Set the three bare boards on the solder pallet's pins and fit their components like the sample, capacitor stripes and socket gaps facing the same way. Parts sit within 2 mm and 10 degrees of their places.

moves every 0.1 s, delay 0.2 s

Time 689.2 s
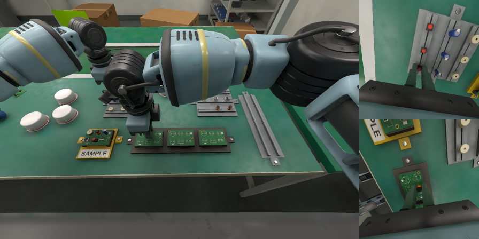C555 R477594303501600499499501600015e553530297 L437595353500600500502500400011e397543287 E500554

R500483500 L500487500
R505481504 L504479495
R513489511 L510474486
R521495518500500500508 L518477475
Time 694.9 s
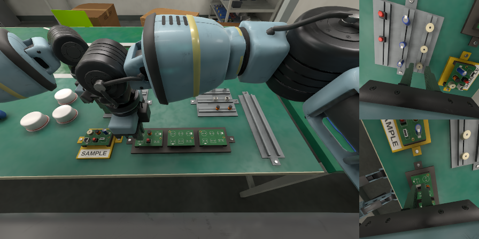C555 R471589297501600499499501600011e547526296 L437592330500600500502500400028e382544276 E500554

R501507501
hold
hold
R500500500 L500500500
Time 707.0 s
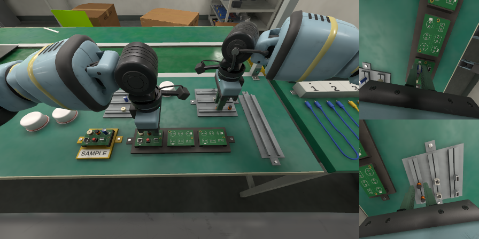C555 R536594331500600499499501600023e600530290 L483591303500600500501500400011e406543291 E500554

R500506500 L500504500
R500504500 L500504500
L500503500
hold
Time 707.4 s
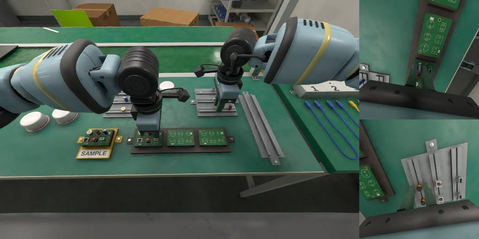C555 R536596331501600499499501600023e600531290 L483592303500600500501500400011e406544291 E500554

hold
R500500500500500500486 L500500500500500500504
hold
hold
hold
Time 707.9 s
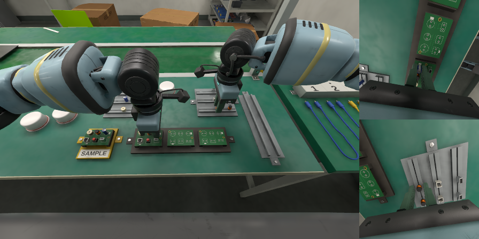C555 R536596331501600499499501600016e600532290 L483593304500600500501500400015e406544291 E500554

hold
R500500500500500500497
R500496500 L500495500
R500487500 L500484500
R496479496 L497481505
R487474489 L490488514
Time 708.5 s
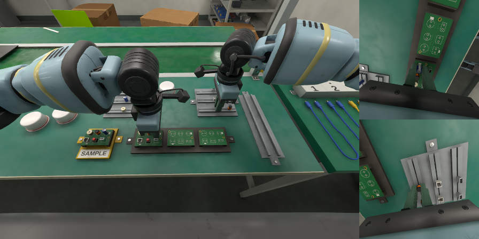C555 R536595331501600499499501600011e600531289 L483591303500600500501500400015e407543291 E500554

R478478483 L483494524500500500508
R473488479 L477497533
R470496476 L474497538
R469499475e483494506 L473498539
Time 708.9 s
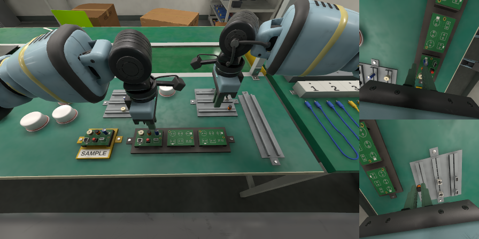C555 R531586327500600499499501600011e598527290 L479586309500600500501500400022e404541291 E500554

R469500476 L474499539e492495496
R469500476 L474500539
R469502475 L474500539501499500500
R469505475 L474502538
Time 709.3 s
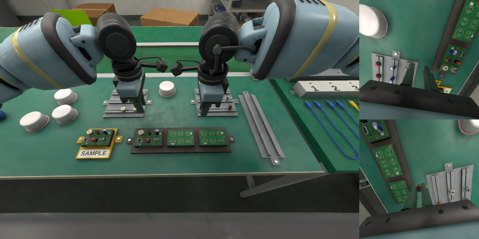C555 R518585317501600499499501600012e591524293 L468585325500600499501499400023e400540289 E500554

R472510478 L474503539
R478515483 L474505539
R486516489 L477509534
R494511496 L483515525
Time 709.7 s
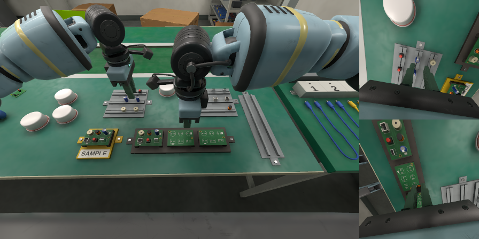C555 R505587307501600499499501600011e581525295 L456586342501600499502499400023e401540289 E500554

R499505499 L490514515
L496507506
hold
L500500500
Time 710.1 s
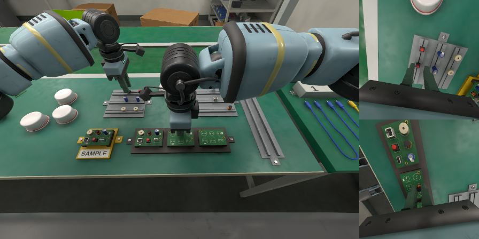C555 R501592303501600499499501600011e577527296 L448591354501600499502499400023e404542290 E500554

hold
L500502500
R501501501 L501504499
R501502501 L501506499
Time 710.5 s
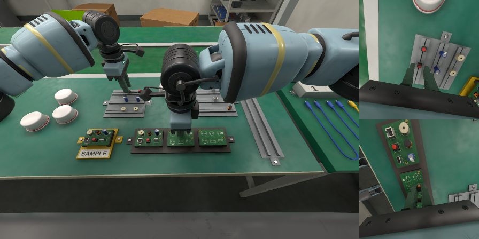C555 R501592304501600499499501600011e577527296 L448591354501600500502500400023e404542290 E500554

R500503500 L501506500
R500504500 L500506500e500498501
R500505500 L500505500e500498501
L500503500
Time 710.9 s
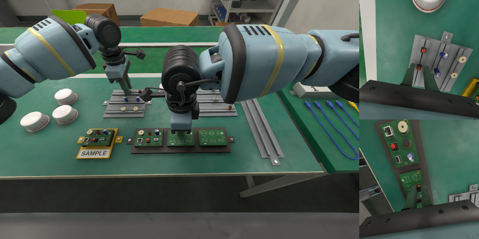C555 R502593304500600499499501600011e578528296 L449594354501600500502500400023e404543290 E500554

R500501500
hold
L500500500
hold
R500501500500500500504 L500500500500500500485
hold
